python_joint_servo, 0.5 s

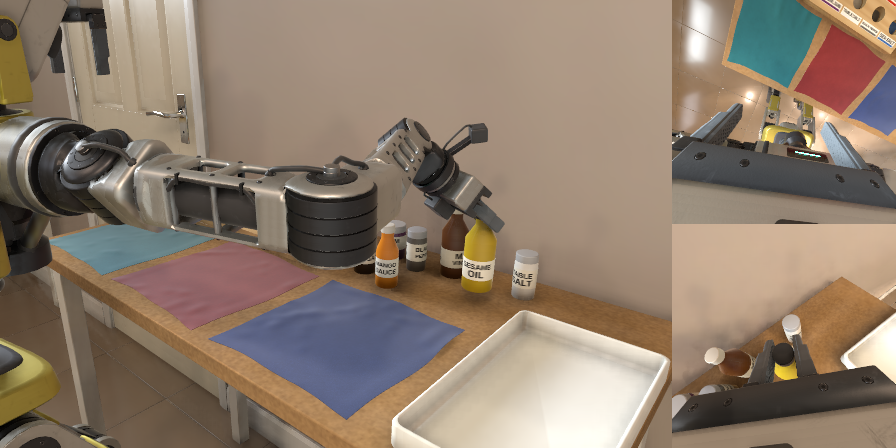R joints 129 92 -126 105 -132 64 60, 470 -574 143, 60 -48 -64, -63 -78 0, 24. L joints 132 31 -72 102 139 -115 89, 260 102 375, 0 0 -100, 0 -100 0, 110. Torso joints 332. Base. Camera -367 -769 426, 82 47 -33, 50 -87 0
right.servo_j([2.255, 1.609, -2.196, 1.829, -2.307, 1.123, 1.056])
right.gripper.move(0.024)
left.servo_j([2.306, 0.534, -1.254, 1.780, 2.421, -2.006, 1.557])
left.gripper.move(0.110)
torso.move(0.332)
base.move(0.000, 0.000, 0.000)

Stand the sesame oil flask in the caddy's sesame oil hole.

right.servo_j([2.326, 1.539, -2.027, 1.804, -2.174, 1.310, 0.927])
right.gripper.move(0.000)
left.servo_j([2.306, 0.535, -1.254, 1.782, 2.421, -2.005, 1.558])
